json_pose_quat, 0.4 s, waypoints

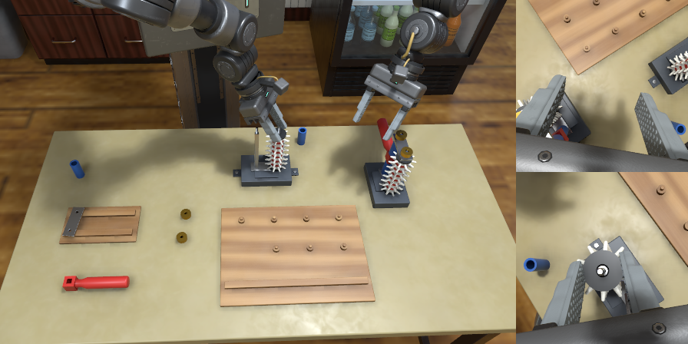R 379 84 926, 31 40 -86, 79 -61 0, 34. L 485 262 999, 25 -43 -87, -87 -50 0, 68. Base. Camera 1020 -176 1672, -57 19 -80, 29 96 2
{"right": {"position": [0.379, 0.084, 0.926], "rotation": [0.115, -0.866, -0.428, -0.233], "gripper": 0.034}, "left": {"position": [0.485, 0.262, 0.999], "rotation": [0.129, 0.837, -0.482, 0.225], "gripper": 0.068}, "base": [0.000, 0.000, 0.000]}

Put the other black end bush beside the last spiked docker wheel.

{"right": {"gripper": 0.047}}
